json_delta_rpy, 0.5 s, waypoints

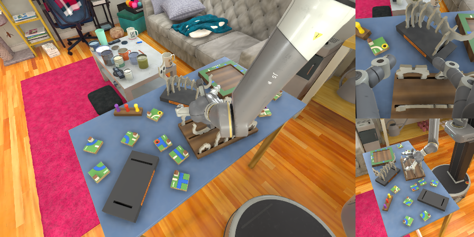R 651 185 146, 82 -11 -57, -13 -99 1, 66, tips 0 -46 176, 30 123 158, 0 43 178, -30 123 158. Camera 255 455 638, 56 -29 -77, -50 -86 -4

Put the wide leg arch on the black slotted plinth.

{"arm": {"position": {"x": -0.7, "y": 0.3, "z": -39.9}, "rotation": {"roll": -0.5, "pitch": -0.1, "yaw": 0.1}, "grip": 0.43, "thumb": {"thumb_x": 0.0, "thumb_y": 0.2, "thumb_z": -0.1}, "index": {"index_x": 0.0, "index_y": 2.4, "index_z": -2.0}, "middle": {"middle_x": 0.0, "middle_y": 0.7, "middle_z": 0.3}, "ring": {"ring_x": 0.0, "ring_y": 2.4, "ring_z": -2.0}}}
